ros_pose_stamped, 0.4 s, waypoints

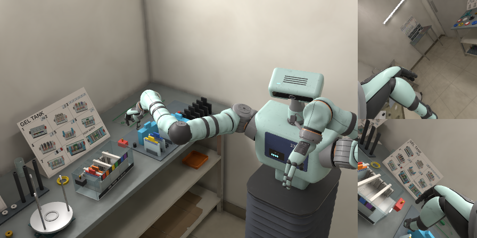R 251 -698 1085, 2 -8 -100, 8 -99 8, 28, tips 13 11 105, 13 67 105, 5 36 62. L 454 188 1352, 0 0 -100, -100 0 0, 81, tips 13 10 103, 18 -89 104, 3 -90 105. Base. Camera 1420 576 2203, -64 -55 -54, -62 78 -4
right_pose: {position: {x: 0.2515, y: -0.6980, z: 1.0850}, orientation: {x: 0.998, y: 0.040, z: 0.007, w: 0.042}}
right_gripper: {position: 0.0279}
right_thumb: {thumb_x: 0.0127, thumb_y: 0.0111, thumb_z: 0.1047}
right_index: {index_x: 0.0128, index_y: 0.0668, index_z: 0.1055}
right_middle: {middle_x: 0.0054, middle_y: 0.0363, middle_z: 0.0624}
left_pose: {position: {x: 0.4539, y: 0.1884, z: 1.3517}, orientation: {x: -0.707, y: 0.707, z: 0.000, w: 0.001}}
left_gripper: {position: 0.0806}
left_thumb: {thumb_x: 0.0127, thumb_y: 0.0103, thumb_z: 0.1033}
left_index: {index_x: 0.0178, index_y: -0.0890, index_z: 0.1043}
left_middle: {middle_x: 0.0035, middle_y: -0.0895, middle_z: 0.1052}
base: {forward: 0.0000, left: 0.0000, turn_left: 0.000}

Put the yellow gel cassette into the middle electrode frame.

right_pose: {position: {x: 0.1671, y: -0.6886, z: 1.0750}, orientation: {x: 0.999, y: 0.037, z: 0.003, w: 0.040}}
right_gripper: {position: 0.0282}
right_thumb: {thumb_x: 0.0124, thumb_y: 0.0103, thumb_z: 0.1047}
right_index: {index_x: 0.0124, index_y: 0.0676, index_z: 0.1054}
right_middle: {middle_x: 0.0054, middle_y: 0.0364, middle_z: 0.0622}
left_pose: {position: {x: 0.4545, y: 0.1876, z: 1.3512}, orientation: {x: -0.708, y: 0.707, z: 0.000, w: -0.001}}
base: {forward: -0.0003, left: 0.0008, turn_left: 0.000}
